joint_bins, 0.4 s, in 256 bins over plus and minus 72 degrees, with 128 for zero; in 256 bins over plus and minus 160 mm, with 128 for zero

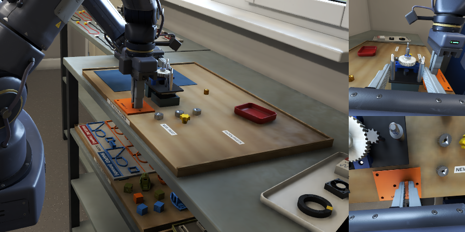R joints -28 46 9 96 -28 54 55, 422 33 34, 0 0 -100, -1 -100 0, 7. L joints 21 51 3 87 56 80 41, 510 116 81, 0 -99 -13, -100 0 0, 65. Torso joints 410. Camera 37 -844 405, 45 80 -39, 88 -46 8

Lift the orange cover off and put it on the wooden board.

128 128 128 128 128 128 128 50 128 128 128 128 128 128 128 129 128
